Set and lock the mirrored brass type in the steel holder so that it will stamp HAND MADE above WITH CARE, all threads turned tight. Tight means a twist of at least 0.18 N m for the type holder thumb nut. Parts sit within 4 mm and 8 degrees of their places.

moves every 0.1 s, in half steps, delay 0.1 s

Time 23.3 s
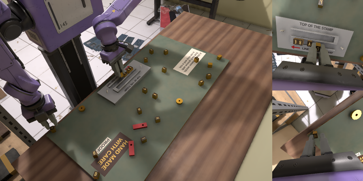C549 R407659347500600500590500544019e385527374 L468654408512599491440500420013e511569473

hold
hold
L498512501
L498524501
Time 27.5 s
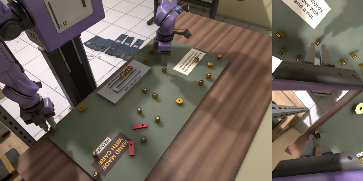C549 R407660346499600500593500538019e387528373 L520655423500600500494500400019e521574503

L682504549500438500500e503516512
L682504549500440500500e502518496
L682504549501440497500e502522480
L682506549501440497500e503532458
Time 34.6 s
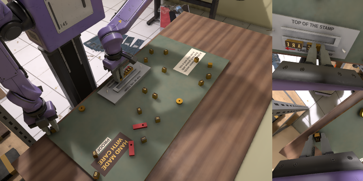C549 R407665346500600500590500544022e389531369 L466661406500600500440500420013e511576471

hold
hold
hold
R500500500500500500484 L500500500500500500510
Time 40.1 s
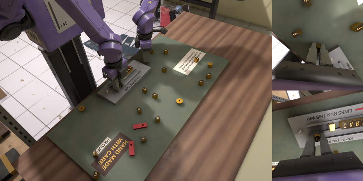C549 R467661394499600500560500580019e421535400 L496664440500600500510500401013e520573512

R502458480500488500500 L490442487501508502500
R511470444500468500500 L478448464500520504500
R520484401500444500500 L461462432502536508500
R528494361500422500500e482532378 L443474401502550511500e498496396
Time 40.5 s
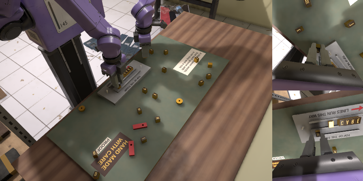C549 R467654392500600500555500583019e417532398 L495656439500600500507500400013e519570513

R532500333500408500500e477548357 L427486380501560513500e494508370
R533500319500400500500e472562353 L419492371501564513500e485522359
R528502331500408500500 L417498370502566515500e475528354
R522500363499424498500 L417500370504568514500e463536354
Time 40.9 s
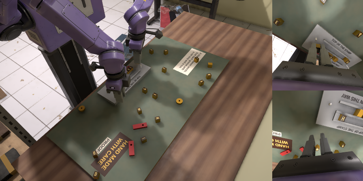C549 R472653370500600501513499599019e414538378 L485653423494600503478501402013e519569495

R515500405497448499500 L425506384503562512500e458540369
R508500448497470499500 L441510407502550511500
L460512438500534507500
L479510469
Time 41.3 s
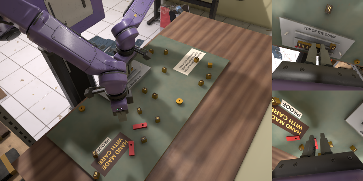C549 R475654351500600500479500598019e411546366 L474653404489599508447501415013e512575473

hold
hold
hold
hold
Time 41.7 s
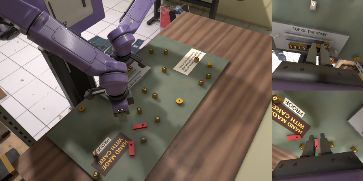C549 R475654351500600500477500597019e411546365 L471654400488599509440500420013e510577469

L500512500
L501524502
L501528502
L502522499
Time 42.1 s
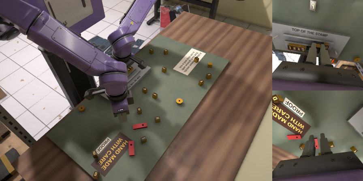C549 R475654351500600500477500597019e411546365 L471657400488599509440500420013e510578469

L503514498
L503508498499500498500
L502506499497500495500
L500506500492500491500
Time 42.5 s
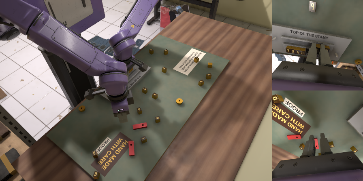C549 R475654351500600500477500597019e411546365 L471659400488599509440500420013e510579468

L498510501487500482500
L498514501485500479500e499488503
L498510501487500482500e498490501
Le501498502
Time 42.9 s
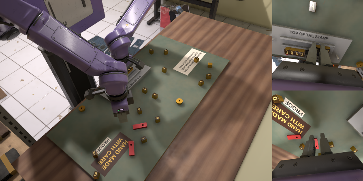C549 R475654351500600500477500597019e411546365 L471661400497600502440500420013e510578468

hold
hold
hold
hold
R500500500500500500503 L500500500500500500510
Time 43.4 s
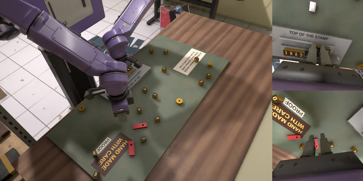C549 R475654351500600500477500597019e411546365 L471661400500600500440500420013e510577469

L500500500500500500506
hold
hold
R510500501 L500494500
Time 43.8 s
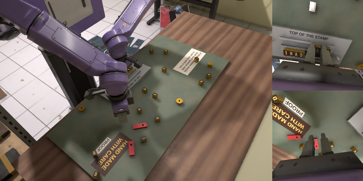C549 R475654351500600500477500597022e411546365 L471661400500600500440500420019e510577469

R526500505 L501484502
R549502508 L501470502
R572504510 L501458502
R588508514 L518460503500496500500
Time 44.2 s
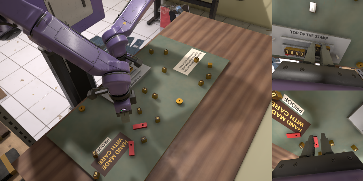C549 R478654351500600500477500597022e413548366 L471659400500600500440500420019e510576469

R601510516 L550472505500488500500
R604514517 L591488508500478500500e522502540
R601518516 L629498513500470500500
R587522515 L655502516500464500500
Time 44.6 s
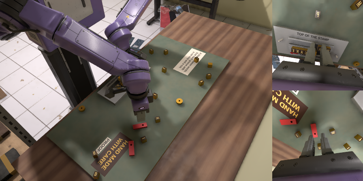C549 R493655353500600500477500597022e423557369 L477654401500600500444500417019e512573473

R566524512 L667504518500462500500
R542522507 L672504517502460499500e523518549
L672504517502460499500
L670504518502458499500
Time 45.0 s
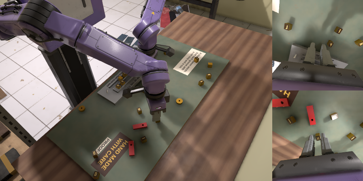C549 R504659355499600500477500597022e431567373 L502655403500600500462500408019e516575482

L672504517500460500500
L672504517500460500500
L672502517499460498500e503532493
L672504517499460498500
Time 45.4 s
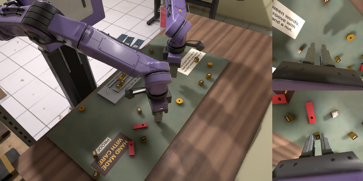C549 R506660355500600500477500597022e432569373 L529655405499600500483500401019e518578485

L672506517499458498500
R500500500 L652516515501462497500
L617524511501470497500
L574524507501480497500
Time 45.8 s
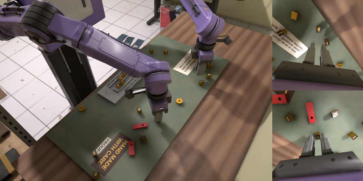C549 R506660355500600500477500597022e432569373 L555656408499600500505500400019e517584480

L537518503
hold
hold
hold
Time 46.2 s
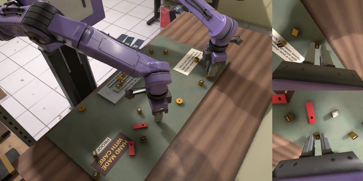C549 R506660355500600500477500597022e432569373 L565660409500600501514501401019e514589474

hold
R500508500500498500500
R501516502500496500500
R501526502
R500532500
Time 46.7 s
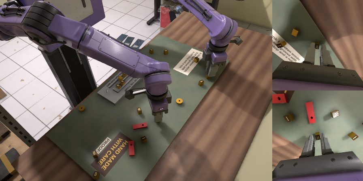C549 R506661355500600500476500597022e432569373 L565660409500600500514500401019e514589474

R500526500
R500516500
hold
hold
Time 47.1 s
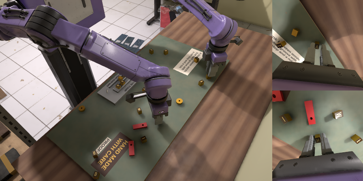C549 R506665355500600500475500597022e433572373 L565660409500600500514500401019e514589474

hold
R500500500500500500484
hold
hold
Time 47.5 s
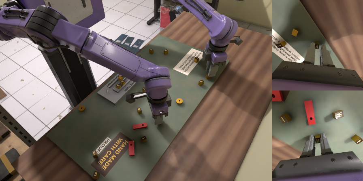C549 R506665355500600500475500597013e433572373 L565660409500600500514500401019e514589474

hold
R498496501
R498472501
R498444504
R482430520501512497500
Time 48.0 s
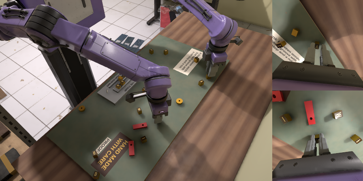C549 R506663355500600500475500597013e433572373 L565660409500600500514500401019e514589474

R461434544502526496500
R432452574503542493500
R410470599502554492500
R396484614501560490500
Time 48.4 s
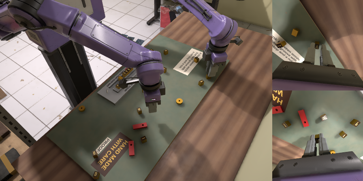C549 R500654362503600500489500599013e428559374 L565660409500600501514501401019e514589474

R389492621499564491500
R384496622499566491500
R384500622499566491500
R383502620499566491500e459426621
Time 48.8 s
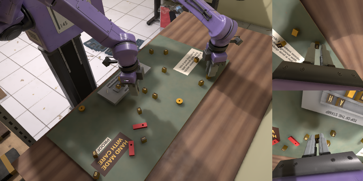C549 R484652381509600498523500597013e421540386 L565660409500600501514501401019e514589474

R387504615498564492500e458442616
R404510593496554493500e468460594
R428516570497542495500e480480568
R457514540498526497500
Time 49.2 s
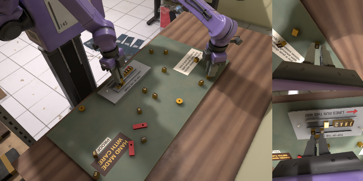C549 R467653398512599492553500585013e414529405 L564660409500600500514500401019e514589474

hold
R492504507
hold
hold
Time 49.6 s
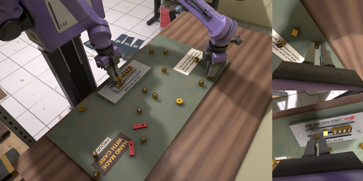C549 R463654402512599491560500580013e413528410 L565660409500600500514500401019e514589474

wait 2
Re499500482
Re499500468
Re498502454
Re497504448
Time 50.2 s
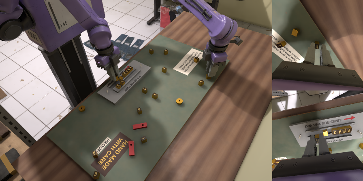C549 R463654402512599491560500580013e413528408 L565660409500600500514500401019e514589474

R500502500e500506451 L500502500500498500503
R500514500e509510469 L498508501500492500500
R500524500 L498516504498486501500
R500526500 L498528504
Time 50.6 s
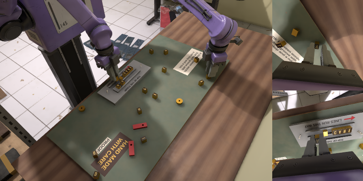C549 R463655402512599491560500580013e413529401 L565660409500600500515500401022e514589474

R500522500 L499532503500492500500
R498512501 L499526503500496500500
R495508503
R497506502503500505500
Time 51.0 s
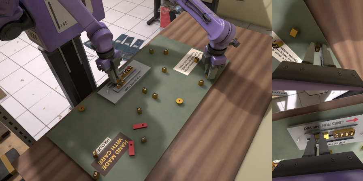C549 R463659402512599491560500580013e416531401 L564664409500600500520500402022e514591474

R499506503508500509500 L500500500
R503510501513500518500
R504512502515500521500
R506510506513500518500
